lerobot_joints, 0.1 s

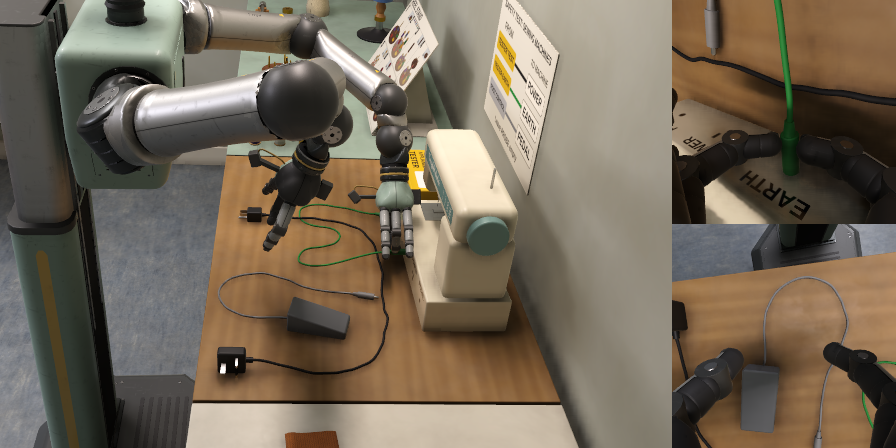R joints 123 40 -116 134 -66 38 98, 301 -157 178, -39 5 -92, 10 100 1, 59, tips 0 -39 145, 23 102 129, 0 37 146, -23 102 129. L joints 79 28 -95 88 -49 9 53, 558 -32 37, 0 -58 -81, 12 81 -58, 9, tips 0 18 128, 23 -81 144, 0 -9 131, -23 -87 141. Torso joints 677. Base. Camera 260 -1330 953, 11 83 -54, 99 -9 6
{"right_j1.pos": 122.9, "right_j2.pos": 40.0, "right_j3.pos": -116.5, "right_j4.pos": 133.9, "right_j5.pos": -65.9, "right_j6.pos": 37.7, "right_j7.pos": 97.9, "right_grip.pos": 46, "right_thumb_x.pos": 0.0, "right_thumb_y.pos": -39.5, "right_thumb_z.pos": 144.8, "right_index_x.pos": 23.0, "right_index_y.pos": 102.4, "right_index_z.pos": 129.4, "right_middle_x.pos": 0.0, "right_middle_y.pos": 36.9, "right_middle_z.pos": 146.4, "right_ring_x.pos": -23.0, "right_ring_y.pos": 102.4, "right_ring_z.pos": 129.4, "left_j1.pos": 79.1, "left_j2.pos": 27.9, "left_j3.pos": -94.7, "left_j4.pos": 87.9, "left_j5.pos": -49.3, "left_j6.pos": 9.3, "left_j7.pos": 52.8, "left_grip.pos": 7, "left_thumb_x.pos": 0.0, "left_thumb_y.pos": 17.6, "left_thumb_z.pos": 127.7, "left_index_x.pos": 23.0, "left_index_y.pos": -80.9, "left_index_z.pos": 144.2, "left_middle_x.pos": 0.0, "left_middle_y.pos": -9.1, "left_middle_z.pos": 130.8, "left_ring_x.pos": -23.0, "left_ring_y.pos": -87.0, "left_ring_z.pos": 141.0, "t1.pos": 676.8, "forward.pos": 0.0, "left.pos": 0.0, "turn_left.pos": 0.0}

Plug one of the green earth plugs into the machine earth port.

{"right_j1.pos": 119.1, "right_j2.pos": 34.0, "right_j3.pos": -115.3, "right_j4.pos": 131.6, "right_j5.pos": -61.6, "right_j6.pos": 36.1, "right_j7.pos": 103.3, "right_grip.pos": 47, "right_thumb_x.pos": 0.0, "right_thumb_y.pos": -39.3, "right_thumb_z.pos": 144.9, "right_index_x.pos": 23.0, "right_index_y.pos": 101.6, "right_index_z.pos": 129.3, "right_middle_x.pos": 0.0, "right_middle_y.pos": 37.2, "right_middle_z.pos": 146.4, "right_ring_x.pos": -23.0, "right_ring_y.pos": 101.6, "right_ring_z.pos": 129.3, "left_j1.pos": 81.8, "left_j2.pos": 27.9, "left_j3.pos": -95.5, "left_j4.pos": 89.8, "left_j5.pos": -51.0, "left_j6.pos": 9.4, "left_j7.pos": 56.1, "left_grip.pos": 18, "left_thumb_x.pos": 0.0, "left_thumb_y.pos": 25.8, "left_thumb_z.pos": 128.3, "left_index_x.pos": 23.0, "left_index_y.pos": -90.4, "left_index_z.pos": 138.8, "left_middle_x.pos": 0.0, "left_middle_y.pos": -19.2, "left_middle_z.pos": 129.8, "left_ring_x.pos": -23.0, "left_ring_y.pos": -94.5, "left_ring_z.pos": 136.0, "t1.pos": 676.8, "forward.pos": 0.2, "left.pos": 0.0, "turn_left.pos": 0.0}
